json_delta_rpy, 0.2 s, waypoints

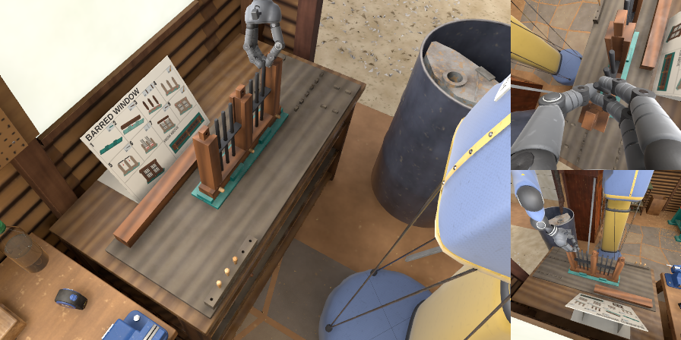R 725 -330 346, -28 47 -84, 96 12 -25, 0, tips 0 -10 176, 15 14 178, -15 1 174. Base. Camera 345 605 1239, 22 -51 -83, -91 -41 0

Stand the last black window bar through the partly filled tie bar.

{"arm": {"position": {"x": 0.0, "y": 0.0, "z": -8.0}, "rotation": {"roll": 0.0, "pitch": 0.0, "yaw": -0.2}, "thumb": {"thumb_x": 0.0, "thumb_y": 17.3, "thumb_z": -8.3}, "index": {"index_x": 0.0, "index_y": -27.7, "index_z": -14.8}, "middle": {"middle_x": 0.0, "middle_y": -8.5, "middle_z": -4.7}}}
